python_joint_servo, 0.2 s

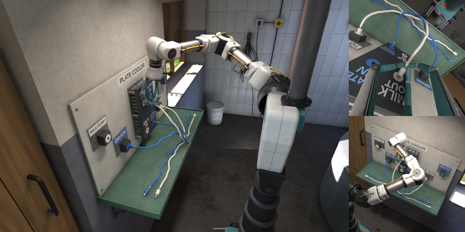R joints 117 41 -98 108 102 -86 -31, 596 -140 289, 18 4 -98, -12 99 1, 3, tips 0 -12 199, 4 5 199, 0 6 195. Torso joints 374. Base. Camera 99 709 782, 35 -79 -50, -92 -38 -4
arm.servo_j([2.040, 0.719, -1.716, 1.890, 1.781, -1.509, -0.537])
arm.gripper.move(0.003)
arm.move_thumb(0.000, -0.012, 0.199)
arm.move_index(0.004, 0.005, 0.199)
arm.move_middle(0.000, 0.006, 0.195)
torso.move(0.374)
base.move(0.000, 0.000, 0.000)

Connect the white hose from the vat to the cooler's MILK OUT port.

arm.servo_j([2.047, 0.751, -1.717, 1.958, 1.714, -1.470, -0.498])
arm.gripper.move(0.075)
arm.move_thumb(0.000, 0.032, 0.176)
arm.move_index(-0.046, -0.027, 0.161)
arm.move_middle(0.040, -0.023, 0.166)
